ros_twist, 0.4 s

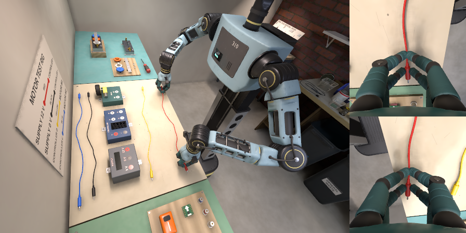R 296 -231 39, 2 4 -100, 99 -15 1, 0, tips 19 -2 132, 19 8 132, -19 11 130, -19 -10 130. L 351 281 39, 0 -5 -100, -100 9 -1, 0, tips 18 4 132, 19 -7 133, -19 -11 131, -19 10 131. Base. Camera 624 528 703, -36 -57 -74, -92 35 18

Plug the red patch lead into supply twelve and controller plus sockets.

right_twist: {linear: {x: 0.055, y: 0.099, z: 0.040}, angular: {x: 0.32, y: -0.37, z: -0.77}}
right_gripper: {position: 0.000}
right_thumb: {thumb_x: 0.000, thumb_y: 0.000, thumb_z: 0.000}
right_index: {index_x: 0.000, index_y: 0.000, index_z: 0.000}
right_middle: {middle_x: 0.000, middle_y: 0.000, middle_z: 0.000}
right_ring: {ring_x: 0.000, ring_y: 0.000, ring_z: 0.000}
left_twist: {linear: {x: 0.072, y: -0.057, z: 0.049}, angular: {x: -0.44, y: -0.24, z: 0.55}}
left_gripper: {position: 0.000}
left_thumb: {thumb_x: 0.000, thumb_y: 0.000, thumb_z: 0.000}
left_index: {index_x: 0.000, index_y: 0.000, index_z: 0.000}
left_middle: {middle_x: 0.000, middle_y: 0.000, middle_z: 0.000}
left_ring: {ring_x: 0.000, ring_y: 0.000, ring_z: 0.000}
cmd_vel: {linear: {x: 0.000, y: 0.000}, angular: {z: 0.000}}
